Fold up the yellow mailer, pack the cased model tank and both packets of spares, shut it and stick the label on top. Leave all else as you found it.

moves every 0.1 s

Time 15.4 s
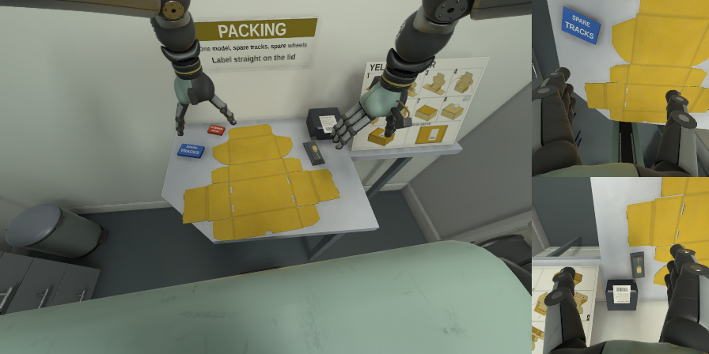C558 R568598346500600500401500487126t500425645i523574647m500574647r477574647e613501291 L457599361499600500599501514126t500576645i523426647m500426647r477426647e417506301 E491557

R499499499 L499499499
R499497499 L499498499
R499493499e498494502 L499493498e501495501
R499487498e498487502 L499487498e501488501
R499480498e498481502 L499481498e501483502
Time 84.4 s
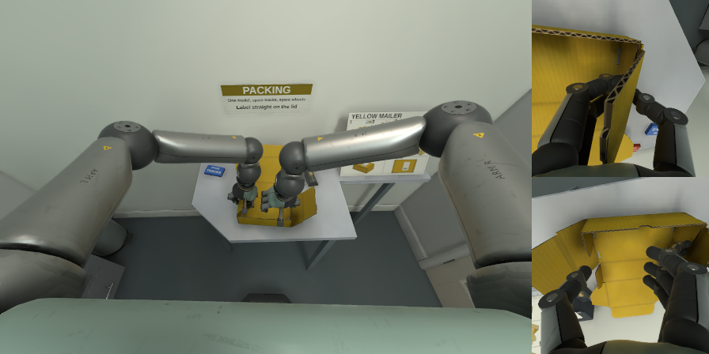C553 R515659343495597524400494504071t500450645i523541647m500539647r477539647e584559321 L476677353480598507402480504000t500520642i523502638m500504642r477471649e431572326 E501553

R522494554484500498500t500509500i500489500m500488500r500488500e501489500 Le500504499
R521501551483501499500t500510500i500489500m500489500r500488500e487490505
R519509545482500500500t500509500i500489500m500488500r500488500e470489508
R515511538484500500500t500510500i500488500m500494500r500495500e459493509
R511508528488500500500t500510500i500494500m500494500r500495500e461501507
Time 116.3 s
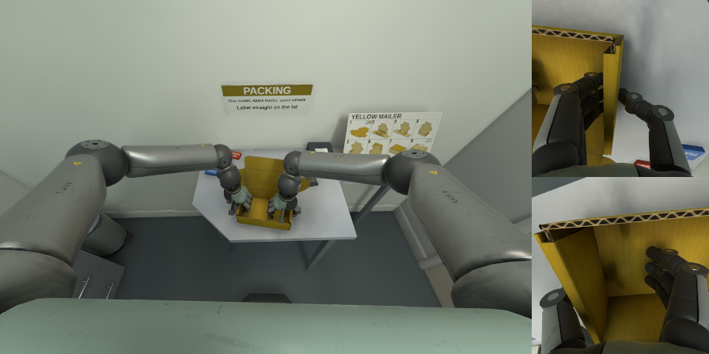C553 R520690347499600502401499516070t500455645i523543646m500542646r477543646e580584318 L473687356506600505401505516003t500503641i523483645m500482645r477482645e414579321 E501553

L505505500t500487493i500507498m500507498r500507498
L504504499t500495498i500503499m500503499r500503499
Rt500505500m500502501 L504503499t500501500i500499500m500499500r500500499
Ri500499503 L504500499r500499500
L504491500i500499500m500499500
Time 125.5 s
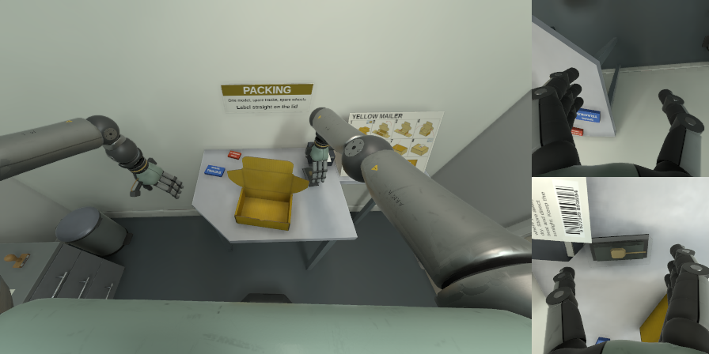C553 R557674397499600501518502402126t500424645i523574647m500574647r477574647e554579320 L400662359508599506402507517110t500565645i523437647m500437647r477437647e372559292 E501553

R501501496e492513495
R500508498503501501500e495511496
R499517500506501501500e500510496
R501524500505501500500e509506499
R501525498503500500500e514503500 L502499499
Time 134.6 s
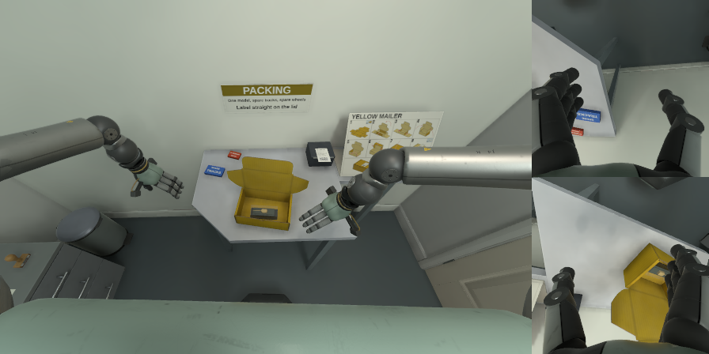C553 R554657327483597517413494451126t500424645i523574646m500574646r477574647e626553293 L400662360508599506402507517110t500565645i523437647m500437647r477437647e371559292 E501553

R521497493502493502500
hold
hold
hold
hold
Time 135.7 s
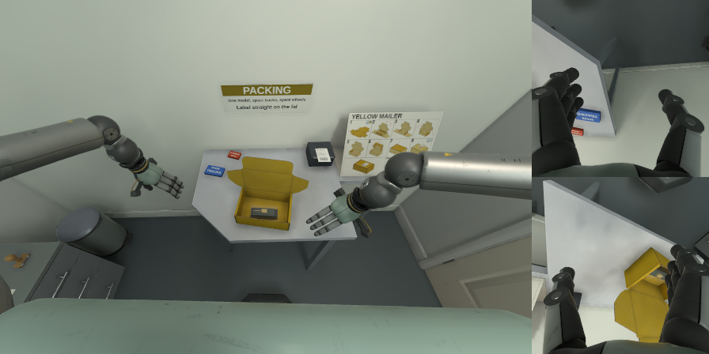C553 R557657325482597518415494447126t500424645i523574646m500574646r477574647e632554285 L400662360508599506402507517110t500565645i523437647m500437647r477437647e372559292 E501553

R501500499 B501501496
B503504484
B506509468
B508514452
B511517441
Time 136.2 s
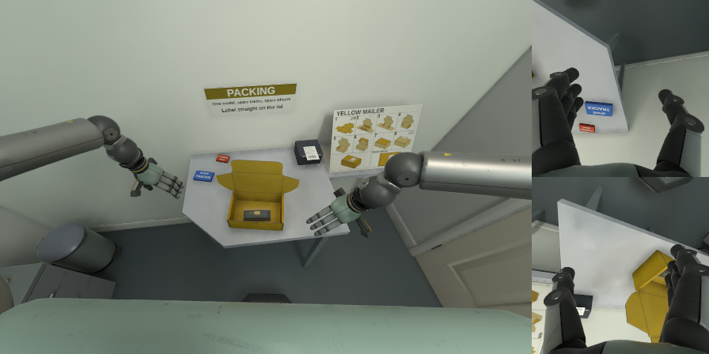C553 R557657326482597518415494447126t500424645i523574646m500574646r477574647e631554288 L400662360508599506402507517110t500565645i523437647m500437647r477437647e371559289 E501553

B512519433
B513519432
B512518435
B511516442
B508512455
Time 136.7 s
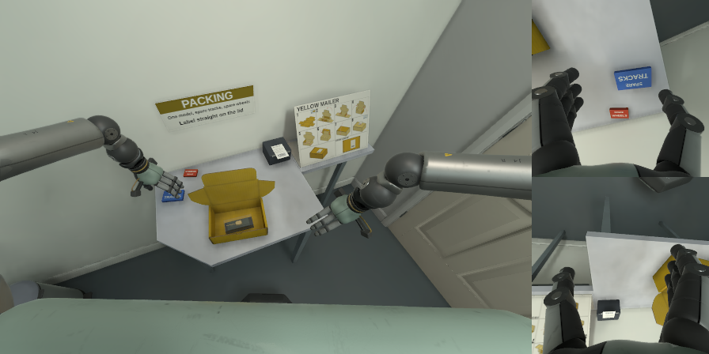C553 R557657325482597518415494447126t500424645i523574646m500574646r477574647e632554287 L400662359508599505402507517110t500565645i523437647m500437647r477437647e371559289 E501553

B505508470
B502503486
hold
hold
hold
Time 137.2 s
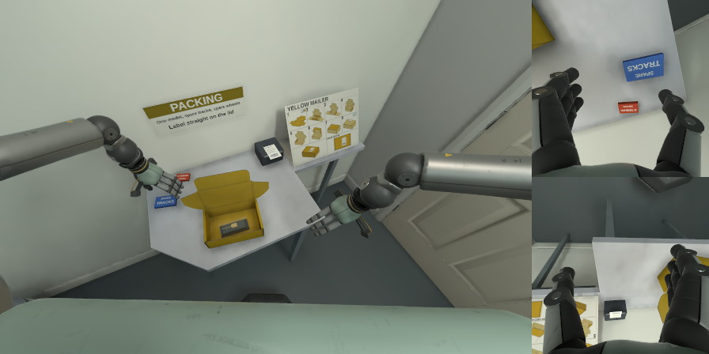C553 R557657325482597518415494447126t500424645i523574646m500574646r477574647e632554286 L400662360508599506402507517110t500565645i523437647m500437647r477437647e371559293 E501553

hold
hold
L490513502498491502500
L480527505496483504500
L476537506496479505500
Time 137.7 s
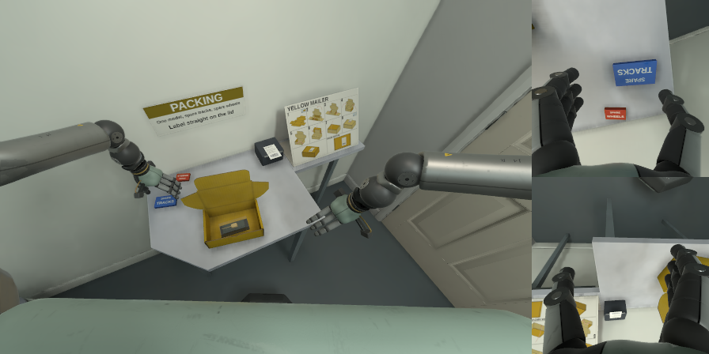C553 R557657325482597518415494447126t500424645i523574646m500574646r477574647e632554286 L394670361504600503400504501110t500565645i523437647m500437647r477437647e374562296 E501553

L478540506497480504500
L486538503498487503500
L494532501
L499525499500499501500
L500518498
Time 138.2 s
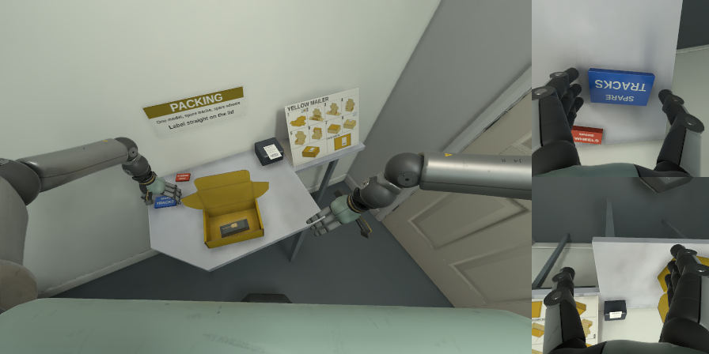C553 R557657325482597518415494447126t500424645i523574646m500574646r477574647e632554285 L389688363500600500401500484110t500565645i523437647m500437647r477437647e382573302 E501553

L501508499
L501502499
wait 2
Lt500496500i500502500m500502500r500502500
Lt500494500i500503500m500503500r500504500
Li500503500m500503500
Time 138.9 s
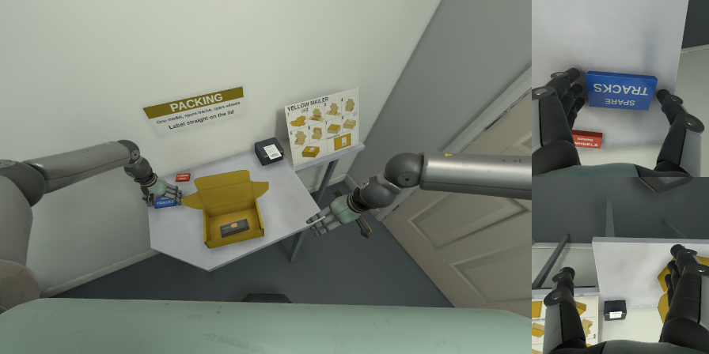C553 R557657325482597518415494447126t500424645i523574646m500574646r477574647e632554285 L389689363500600500401500484104t500561645i523439647m500439647r477440647e383575302 E501553

Li500503500m500503500r500504500
Li500503500m500503500r500504500
Lt500498500i500504500m500504500r500504500
Lr500504500
Lt500497500i500504500m500504500r500504500
Li500504500m500504500r500504500
Lt500497500i500504500r500504500
Lt500497500i500504500m500504500r500504500
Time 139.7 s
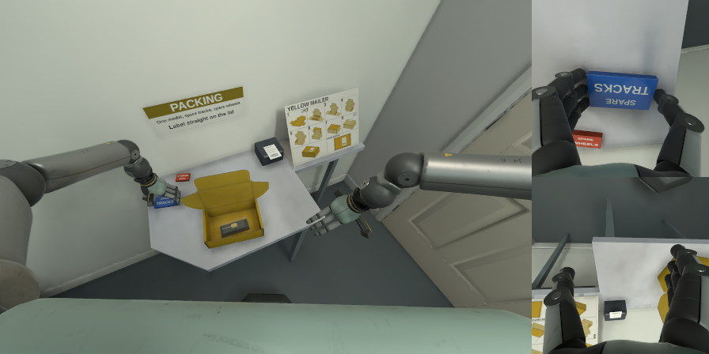C553 R557657325482597518415494447126t500424645i523574646m500574646r477574647e632554285 L389689363500600500401500484092t500556645i523446647m500447647r477448647e383574302 E501553

Lt500497500i500504500m500504500r500504500
Lt500501500i500504500m500504500r500499500
Li500504500m500504500r500499500
Li500505500m500499500
hold
Lt500495500i500500499m500501500r500501500
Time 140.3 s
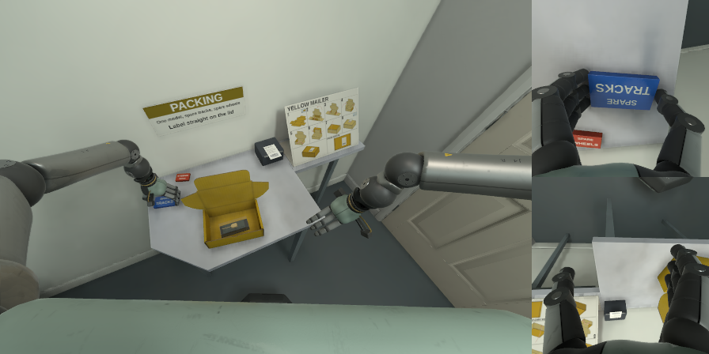C553 R557657325482597518415494447126t500424645i523574646m500574646r477574647e632554285 L389689363500600500401500484091t500558645i523451647m500449647r477448647e383574302 E501553

Lt500491500i500501500m500504500r500503500
Lt500487500i500504500m500506500r500505500
Li500507500m500506500r500505500
Lt500489500i500508500m500507500r500506500
hold
Lm500507500
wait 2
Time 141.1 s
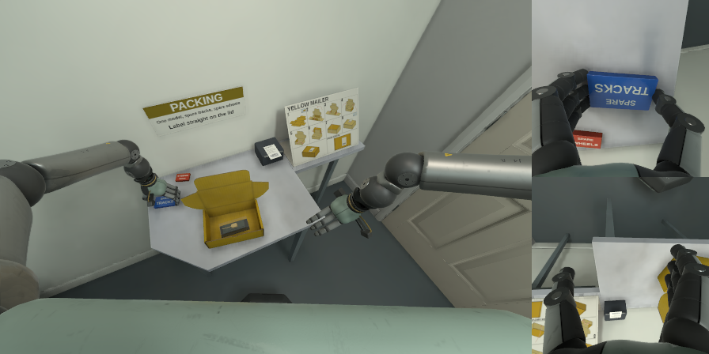C553 R557657325482597518415494447126t500424645i523574646m500574646r477574647e632554285 L389689363500600500401500484086t500554645i523450646m500450647r477450646e383575302 E501553

Rt500504500i500495501m500496500r500496500 L500490499
Rt500507500i500492500m500492500r500493500 L501478498
Rt500510500i500489500m500490500r500491500 L502464496e488479493
Rt500510500i500489500m500490500r500490500 L504456490e484476489
Rt500509500i500490500m500490500r500490500 L508456481e481478484
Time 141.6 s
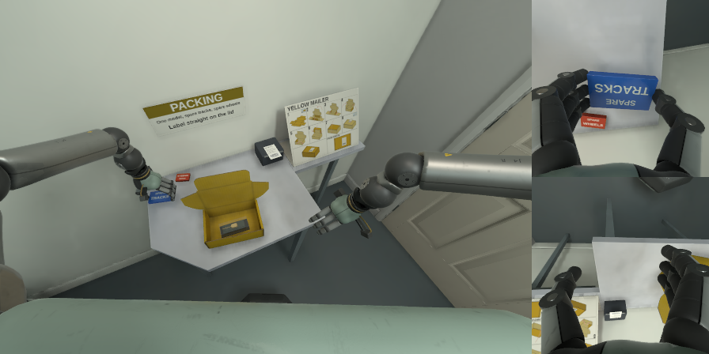C553 R557657325482597518415494447108t500435645i523561647m500561647r477562647e632554285 L390674360500600501401500484086t500554645i523450646m500450647r477450646e377567298 E501553

Rt500508500i500489500m500489500r500490500 L514463471500499500500e479482477
Rt500507500i500489500m500489500r500489500 L520478459e479488472
Rt500507500i500489500m500489500r500489500 L524491451501499500500e481495472
Rt500507499i500495500m500490500r500489499 L530498447
Rt500508499i500495500m500495500r500496499 L534499447500499499500
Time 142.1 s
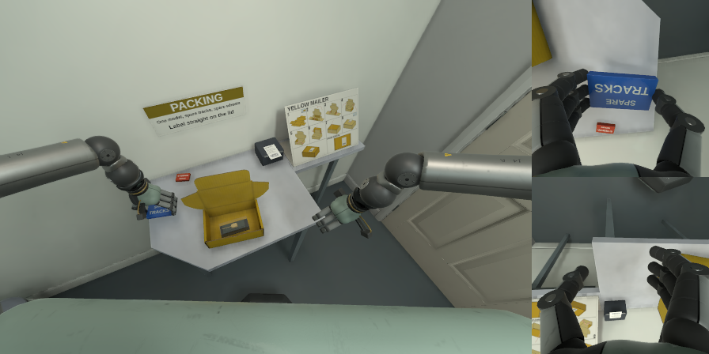C553 R557657325482597518415494447082t500446645i523547647m500545647r477546646e632554286 L402666337499600502401500483086t500554645i523450646m500450647r477450646e366561283 E501553

Rt500508499i500496500m500496500r500496500 L538499450501499499500
Rt500503500i500499500m500499500r500499500 L540500455501499500500
Ri500497500m500496500r500496500 L544500466500499500500
Ri500499500m500499500r500499500 L549499480500499500500e514504527
Rt500504500 L554499497501499500500
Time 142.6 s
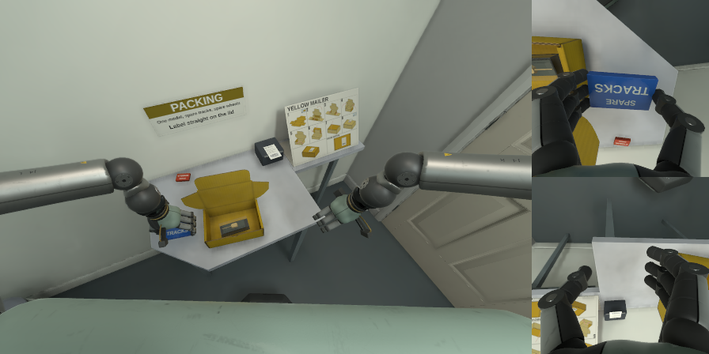C553 R557657326482597518415494447075t500450645i523543647m500542647r477543646e632554286 L425666320499600504402500481086t500554645i523450646m500450647r477450646e366563284 E501553

Rt500503500i500499500r500499500 L558499510501499500500
Rt500506500i500497500m500498500r500497500 L560500515500499499500
Rt500503500i500499500m500501500r500500501 L561499516501499499500e547509548
Ri500499500m500499500r500499500 L559500514501499500500e551502546
Rt500501500i500501500m500501500r500501500 L556501514501499500500e554495542
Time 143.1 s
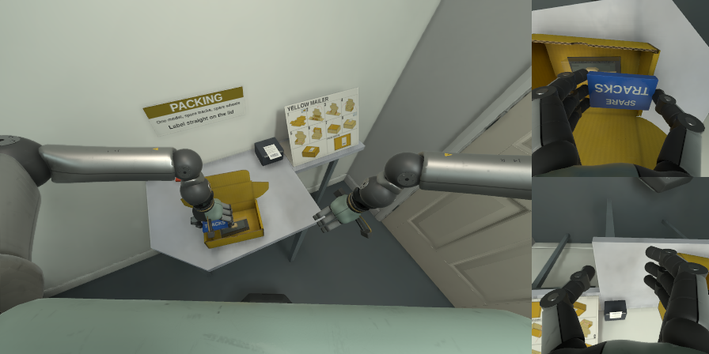C553 R557657325482597518415494447070t500454645i523542647m500542647r477542647e632554285 L457666327499600506402500479086t500554645i523450646m500450647r477450646e389567309 E501553

Rt500501500r500501500 L547510514501499500500e549502531
L537520514e539511520
L521526511e526516510
L508526507e515517503
L500520504
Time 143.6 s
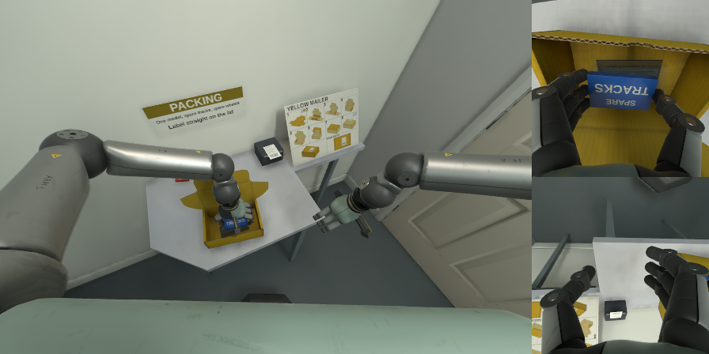C553 R557657325482597518415494447070t500455645i523543647m500543647r477543647e631554285 L471678334498600506402500478086t500554645i523450646m500450647r477450646e408572319 E501553

L498513501
L499506500
hold
L500499499501500500500
L499499499
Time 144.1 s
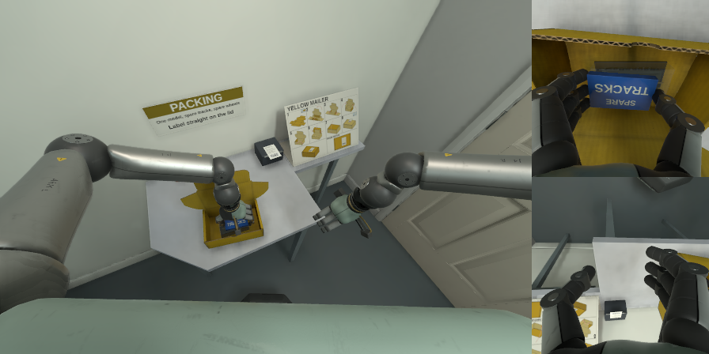C553 R557657325482597518415494447070t500455645i523543647m500543647r477543647e632554285 L471680334499600507402500478086t500554645i523450646m500450647r477450646e408574319 E501553

hold
hold
hold
R498499499
L499499499
R498499499
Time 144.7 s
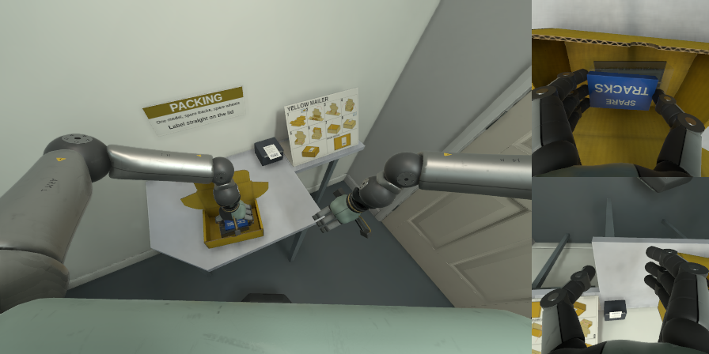C553 R557657325482597518415494447070t500455645i523543647m500543647r477543647e631554286 L471680334499600507402500478086t500554645i523450646m500450647r477450646e408574319 E501553

hold
L499499499
hold
Lt500494500i500504500m500504500r500503500
L500498499t500499500i500501500m500501500r500501500
L500497499t500501500i500499500m500499500r500499500
L500495498
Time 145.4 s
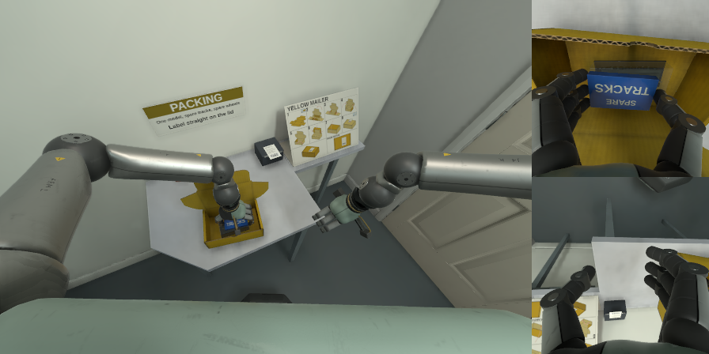C553 R557657325482597518415494447070t500455645i523543647m500543647r477543647e631554286 L471680334499600507402500478089t500556645i523449646m500449647r477449646e408574319 E501553

L499488497t500501500i500499500m500499500r500499500
L498478495i500499500m500499500r500498500
L492472491t500504500i500495500m500495500r500495500
L480471487t500507500i500491500m500492500r500492500
R499499499 L465477484500501500500m500492500r500493500
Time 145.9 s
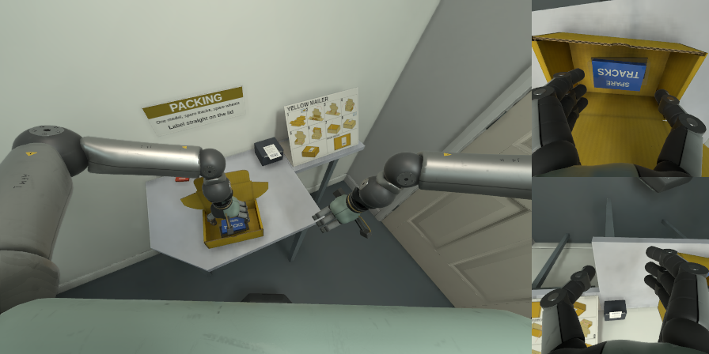C553 R557657325482597518415493447070t500455645i523543647m500543647r477543647e631554286 L465667330499600507402500478100t500560645i523443646m500443647r477443647e402568317 E501553

L451488483t500503500i500495500e458487475
L442497483500502501500
L440499483500502501500
L441499483500502501500
L441499483500502501500
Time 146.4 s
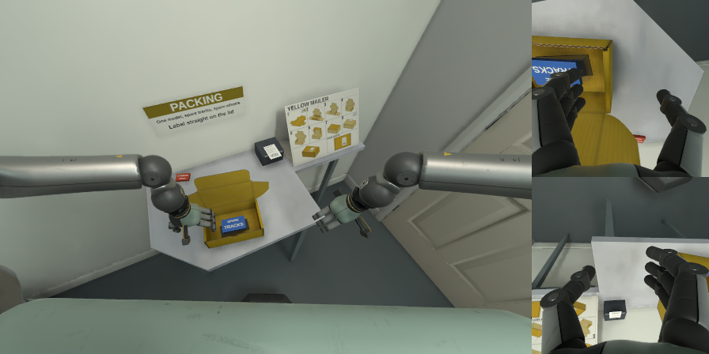C553 R557656325482597518415494447070t500455645i523543647m500543647r477543647e632554286 L435665321498600507402499482104t500562645i523440646m500440647r477440647e376563298 E501553

L443500488500502501500e464492451
L446500497501502501500e473492456
L450499512501502501500e482492468
L456500529500502501500
L462500543500502501500
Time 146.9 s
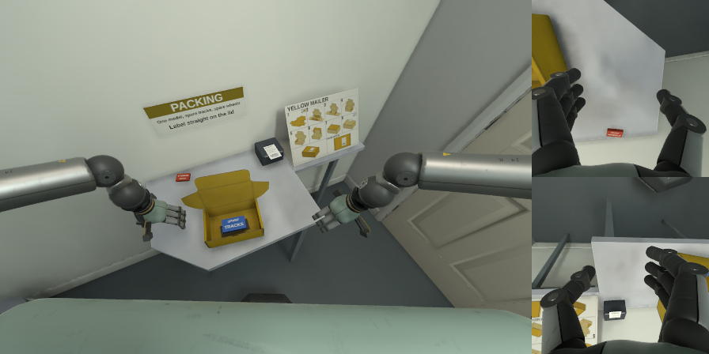C553 R557657326482597518415494447070t500455645i523543647m500543647r477543647e632554287 L408666328498600508401499486104t500562645i523440646m500440647r477440647e363559278 E501553

L467499550500502501500
L476499552501502501500
L487499555501502501500
L495499557501502501500e526500541
L500498559501502501500
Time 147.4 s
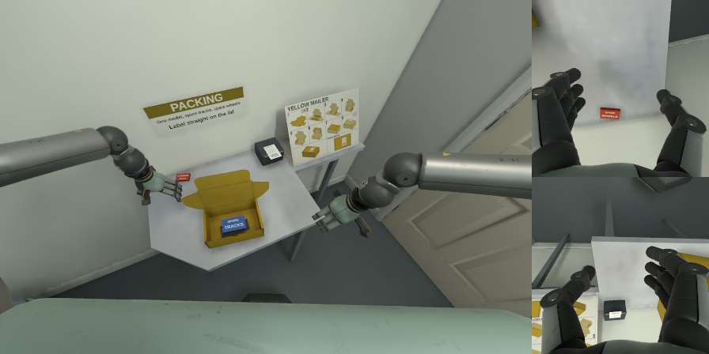C553 R557657325482597518415494447070t500455645i523543647m500543647r477543647e632554286 L399666358497600508401498489104t500562645i523440646m500440647r477440647e371560292 E501553

L500498561501502501500
L500500559501502501500
L500502557501502501500
L499506551
L499513542501501501500e558517535
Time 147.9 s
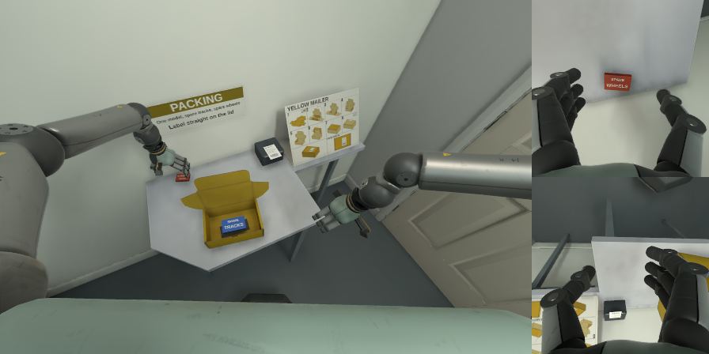C553 R557657325482597518415494447070t500455645i523543647m500543647r477543647e632554286 L399668389497600508400498493104t500562645i523440646m500440647r477440647e394564313 E501553

L499521527
L500520515
L499513504501500501500
hold
hold
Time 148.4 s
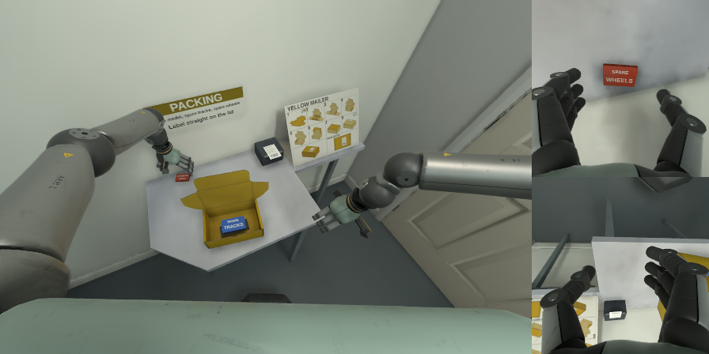C553 R557657325482597518415494447070t500455645i523543647m500543647r477543647e632554285 L399675395496599509400497493104t500562645i523440646m500440647r477440647e411572320 E501553

hold
hold
hold
L501499497
L501499496
hold
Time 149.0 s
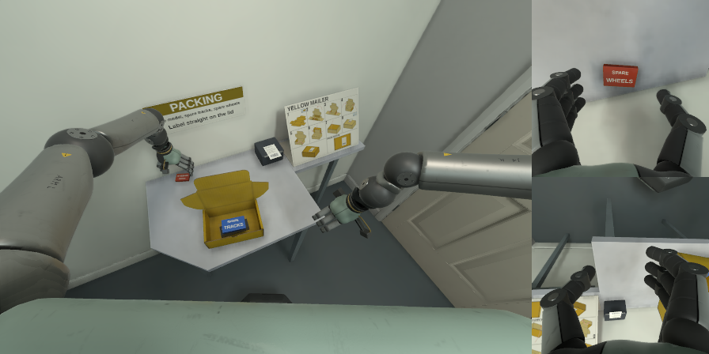C553 R557657325482597518415494447070t500455645i523543647m500543647r477543647e631554286 L399676395496599509400497493104t500562645i523440646m500440647r477440647e410572320 E501553

hold
hold
L500507499501500499500t500494500i500504500m500503500r500503500
L501517500501500497500t500492500i500507500m500506500r500506500
L500524499m500509500r500509500
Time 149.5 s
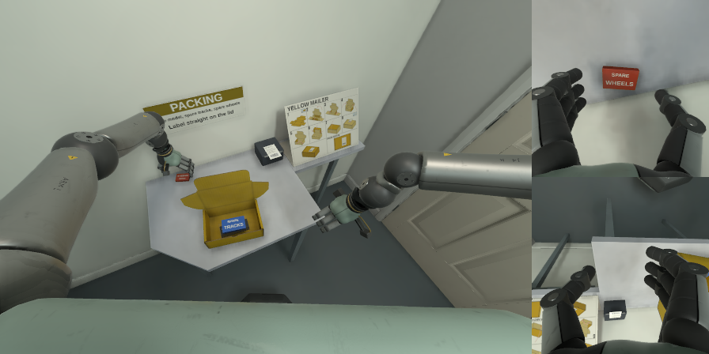C553 R557657325482597518415494447070t500455645i523543647m500543647r477543647e632554286 L399679395498599510400499493098t500558645i523443646m500442647r477443647e413575320 E501553

L500524500501500498500t500497500i500506500m500505500r500505500
L502520501i500506500m500505500r500505500
L502514500m500504500
L500506498t500498500
L499501496t500496500
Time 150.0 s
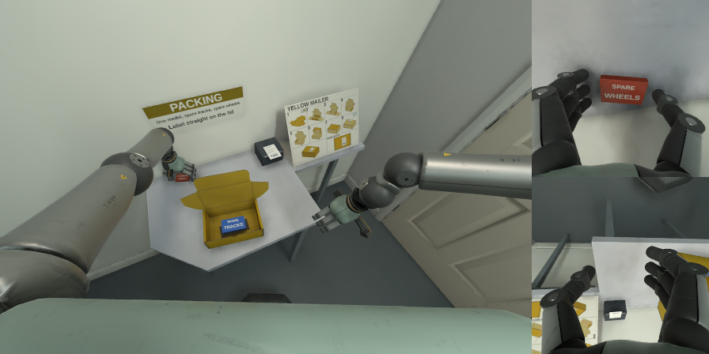C553 R557657325482597518415494447070t500455645i523543647m500543647r477543647e631554286 L399689397500599510400500493087t500555645i523450646m500450647r477450647e424588319 E501553

Lt500498500i500502500r500502500
Lt500495500i500504500m500503500r500504500
Lt500493500i500506500m500505500r500505500
Lt500490500i500508500m500506500r500506500
Lt500491500i500509500m500506500r500506500
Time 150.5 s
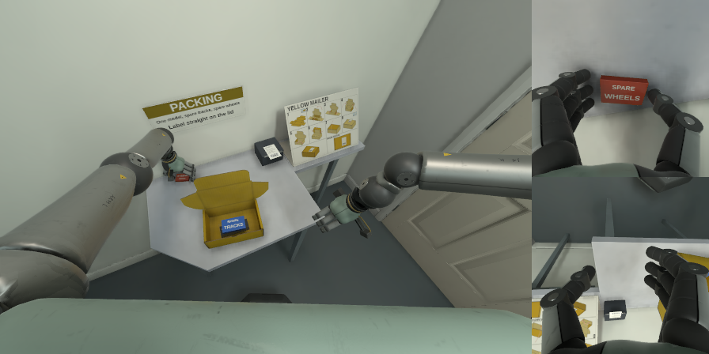C553 R557657325482597518415494447070t500455645i523543647m500543647r477543647e631554286 L399689396500599510400501493075t500547645i523454646m500455647r477455646e423588319 E501553

Lt500492500i500508501m500505500r500505500
Lt500494500i500507501m500505500r500505500
Lt500492499i500509500m500507499r500507499
L499500497t500492500i500510500m500508500r500507500
Lt500492499i500510500m500508500r500507500
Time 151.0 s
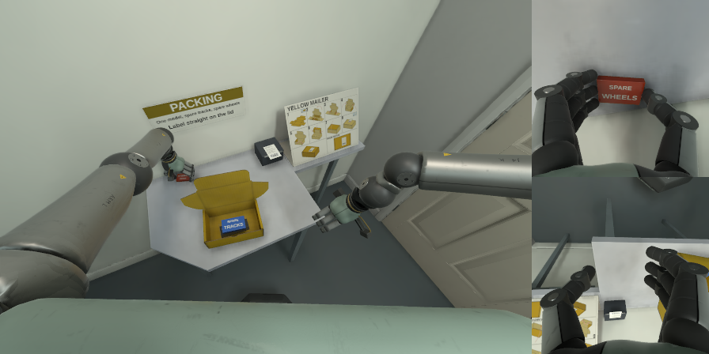C553 R557657325482597518415494447070t500455645i523543647m500543647r477543647e631554286 L399689396500599510400501493060t500540645i523462646m500461646r477462646e423588319 E501553

Lt500491499m500508500r500507500
hold
hold
Rt500503500i500496500m500496500r500497500 L499491497e492488503
Rt500507500i500493500m500493500r500493500 L498480496500500501500e480473505
Rt500510500i500490500m500490500r500490500 L499464494e462458502
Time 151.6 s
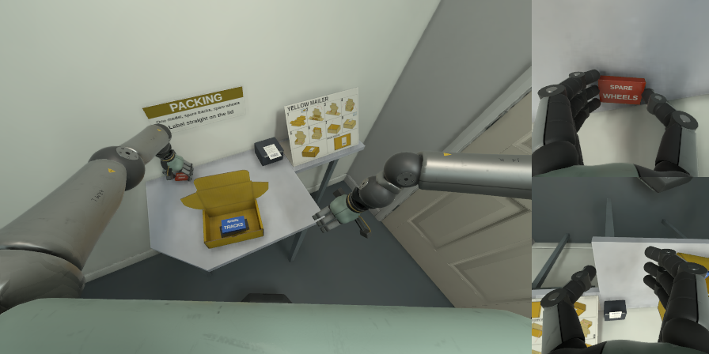C553 R557657325482597518415494447065t500457645i523540647m500540647r477540647e631554285 L399685396500599510400500493059t500540645i523464647m500463647r477464647e419582320 E501553

Rt500512500i500489500m500489500r500489500 L500455487e449453495
Rt500512500i500488500m500488500r500488500 L500455477500499500500e445459485
Rt500512500i500488500m500488500r500488500 L502464467
Rt500512500i500489500m500489500r500489500 L503478455
Rt500506500i500495500m500495500r500494500 L503491444499499499500
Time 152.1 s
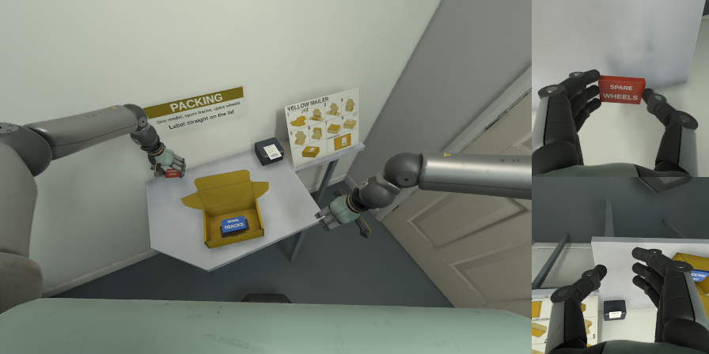C553 R557657325482597518415494447032t500473645i523523647m500523647r477523647e632554286 L399666383499599511400499492059t500540645i523464647m500463647r477465647e388561309 E501553

Rt500506500i500496500m500496500r500496500 L502498439
Rt500503499r500498499 L502499437499499499500
Rt500501500i500499500m500499500 L502499437500498500500t500489499i500506499m500508499r500501500e469497461
Rt500502500i500499500m500499500r500499500 L503500436e473497461
L509500440499499499500e479497466
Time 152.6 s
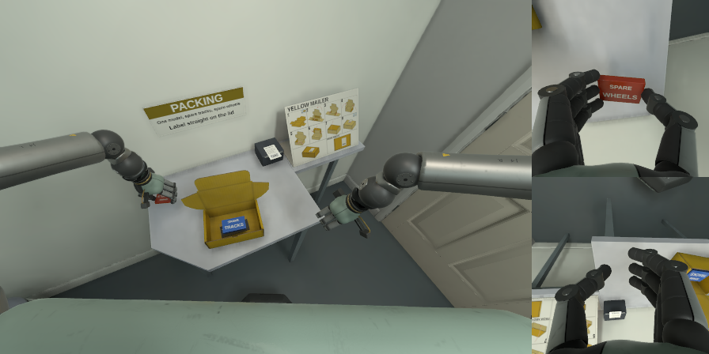C553 R557657325482597518415494447024t500478645i523519647m500519647r477519646e632554286 L399666350498599511401499489058t500539645i523464647m500463647r477468646e368559286 E501553

L516500442499499499500i500507499r500503500
L526499447499498500500
L535500450499498500500
L541499460
L545499469499499499500
